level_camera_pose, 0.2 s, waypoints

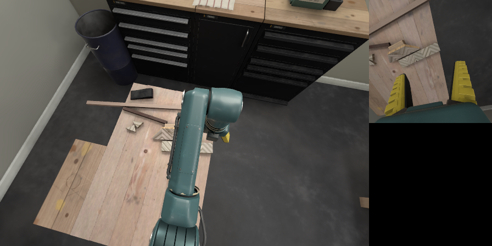R 89 537 160, 0 100 0, 98 0 -22, 92. Base. Camera 785, 0 93 36, 100 0 0
R522634290500600500598500478092 B500500500

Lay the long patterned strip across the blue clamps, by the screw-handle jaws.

R522634290500600500598500478066
